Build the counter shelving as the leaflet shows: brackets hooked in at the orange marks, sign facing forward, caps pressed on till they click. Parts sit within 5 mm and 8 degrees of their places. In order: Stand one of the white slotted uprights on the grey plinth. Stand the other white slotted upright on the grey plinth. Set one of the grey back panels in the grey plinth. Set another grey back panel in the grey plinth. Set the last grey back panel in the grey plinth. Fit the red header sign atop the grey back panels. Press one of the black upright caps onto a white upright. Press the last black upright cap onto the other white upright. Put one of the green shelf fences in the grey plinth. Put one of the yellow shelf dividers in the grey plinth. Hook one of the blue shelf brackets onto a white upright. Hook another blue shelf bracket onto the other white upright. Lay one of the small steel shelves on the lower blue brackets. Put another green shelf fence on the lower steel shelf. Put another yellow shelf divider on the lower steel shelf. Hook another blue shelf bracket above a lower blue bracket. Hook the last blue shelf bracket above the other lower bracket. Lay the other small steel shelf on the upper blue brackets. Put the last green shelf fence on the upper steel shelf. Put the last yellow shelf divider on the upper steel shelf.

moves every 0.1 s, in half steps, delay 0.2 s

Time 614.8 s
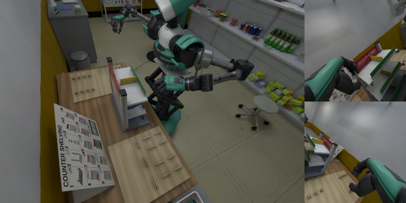C549 R442623534487585449452450428025t515527624i524566626m506567625r490540566l478539560e527633600 L520623377452585520586550495023t515472624i524434625m506434626r490460566l479461559e632607409

hold
hold
hold
hold
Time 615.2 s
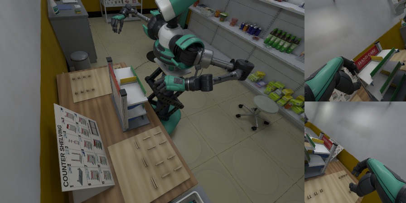C549 R442623534487585449452450428025t515527624i524566626m506567625r490540566l478539560e527633600 L520623377452585520587550495023t515472624i524434625m506434626r490460566l479461559e632607409

done
